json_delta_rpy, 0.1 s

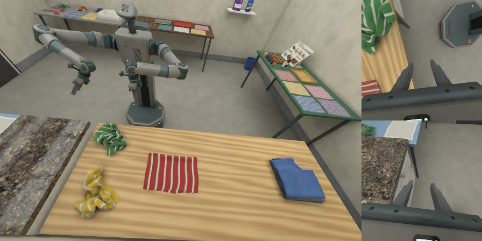R 577 -331 1021, 13 -62 -78, -99 -5 -12, 54. L 579 141 1022, 0 0 -100, -100 1 0, 53. Base. Camera 1346 449 1752, -63 4 -77, -6 99 11

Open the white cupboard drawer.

{"base": {"forward": -1.6, "left": -28.0, "turn_left": 0.0}}
